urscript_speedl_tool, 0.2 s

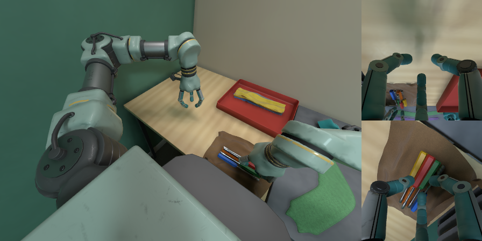R 256 424 151, 15 97 20, -62 25 -74, 30, tips 0 -23 147, 20 12 146, -20 11 147. L 52 396 436, 13 99 -5, 9 4 100, 39, tips 0 28 147, 24 -14 147, -24 -14 146. Base. Camera 481, 0 77 64, 100 0 0

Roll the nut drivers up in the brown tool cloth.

speedl(in_tool([0.020, -0.019, -0.034, -0.13, -0.03, 0.15]), a=5) # right
rq_move(201) # right
set_thumb([0.000, 0.000, 0.000]) # right
set_index([0.000, 0.000, 0.000]) # right
set_middle([0.000, 0.000, 0.000]) # right
speedl(in_tool([0.000, 0.000, 0.000, 0.00, 0.00, 0.00]), a=5) # left
rq_move(184) # left
set_thumb([0.000, 0.000, 0.000]) # left
set_index([0.000, 0.000, 0.000]) # left
set_middle([0.000, 0.000, 0.000]) # left
set_base([0.000, 0.000, 0.00])
